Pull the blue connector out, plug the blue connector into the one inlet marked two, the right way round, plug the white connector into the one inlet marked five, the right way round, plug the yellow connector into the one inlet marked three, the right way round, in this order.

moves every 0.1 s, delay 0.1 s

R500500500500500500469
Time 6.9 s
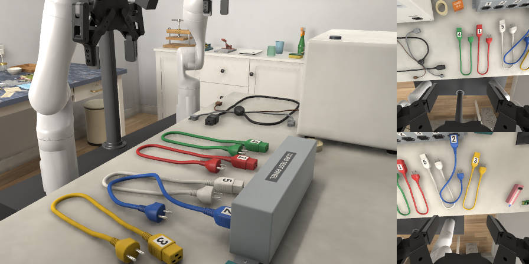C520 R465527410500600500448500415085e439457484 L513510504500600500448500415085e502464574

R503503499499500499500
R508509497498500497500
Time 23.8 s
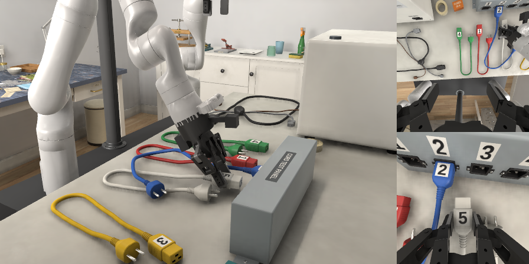C520 R516592433547586483466500406033e450461485 L513510504500600500448500415085e502464574

R497475491500501500500e490497516
R493476479500503500500e491497505
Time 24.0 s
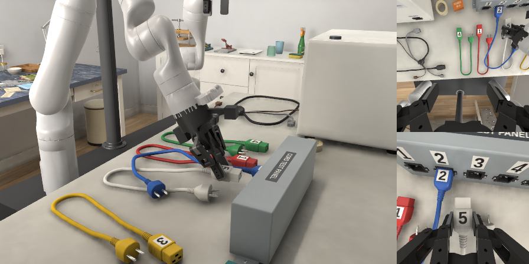C520 R515587431547586483466500406033e447460488 L513510504500600500448500415085e502464574

R490478465500504500500e495498493
R487486454501505500500
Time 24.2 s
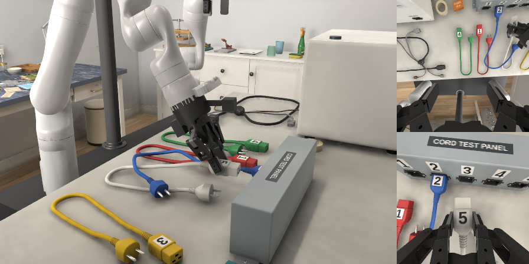C520 R514581426547586481463500407033e445459490 L513510504500600500448500415085e502464573

R486495450500505501500
R487503451500505501500
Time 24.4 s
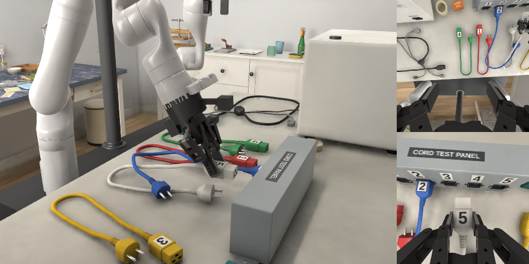C520 R510579415546586480460500409033e445459487 L513510504500600500448500415085e502464574

R489507455500505500500
R493516465
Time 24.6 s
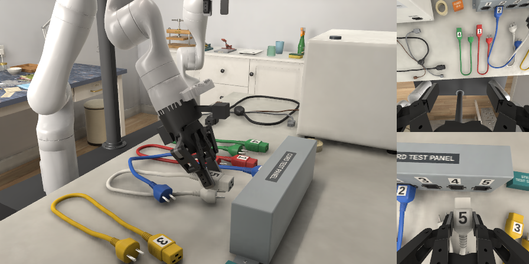C520 R508580405545587478456500410033e450461482 L513510504500600500448500415085e502464574

R498522476499502500500
R502521485
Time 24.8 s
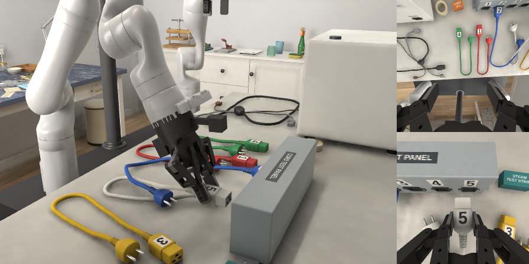C520 R507584398545587477454500411033e455464476 L513510504500600500448500415085e502464574

R504514490
R505507494
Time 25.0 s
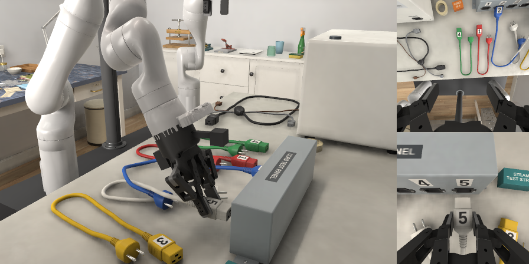C520 R507588395544587476453500412033e460466472 L513510504500600500448500415085e502464574

R505503498
hold
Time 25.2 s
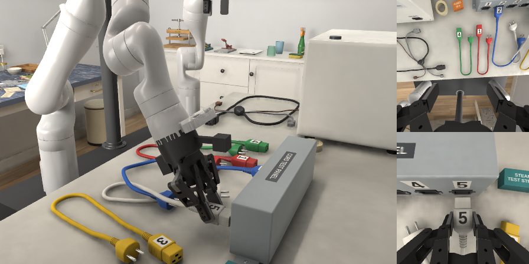C520 R509590394544587476454500411033e462468471 L513510504500600500448500415085e502464574

R501501500500499499500
R500500500
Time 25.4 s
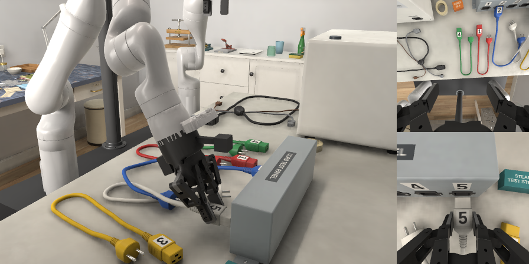C520 R509590394544587476454500411033e462468470 L513510504500600500448500415085e502464574

hold
hold
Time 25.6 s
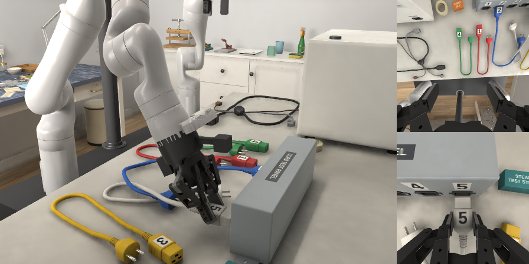C520 R509590394545586477454500411033e462468470 L513510504500600500448500415085e502464574

R501500500500500500500
R503500500
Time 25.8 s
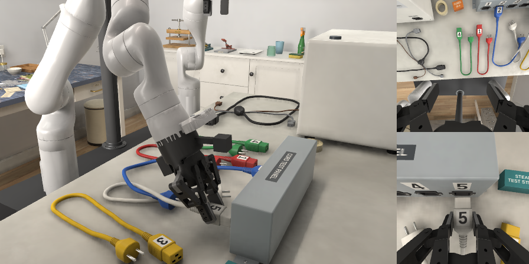C520 R509590394545586477454500411033e462468470 L513510504500600500448500415085e502464574

R504500499500500501500
R505500497
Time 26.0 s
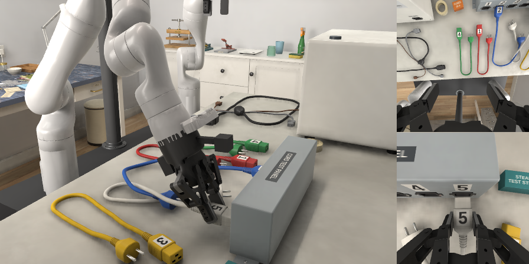C520 R510590394545586477454500411033e462468470 L513510504500600500448500415085e502464574

R507500496
R509500495
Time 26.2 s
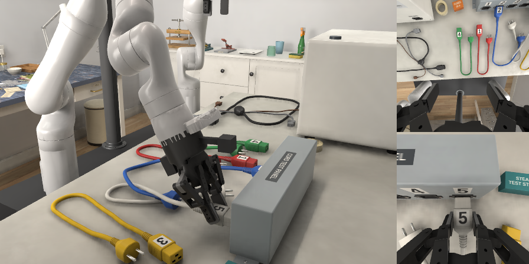C520 R511590393544587477453500412033e463469470 L513510504500600500448500415085e502464574

R509499494500498499500
R509499493500496499500
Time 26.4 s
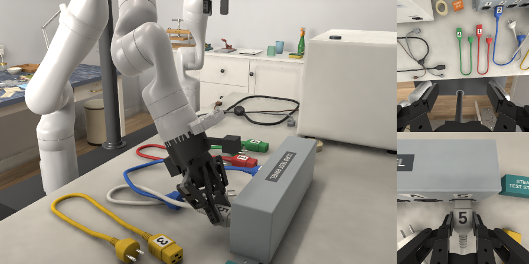C520 R512590392544587477454500411033e465470470 L513510504500600500448500415085e502464574

R511498493
R511497494499499498500
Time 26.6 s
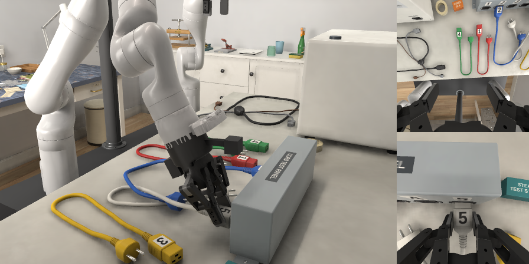C520 R513590391545587479456500410033e465470468 L513510504500600500448500415085e502464574

R509497495
R509496495
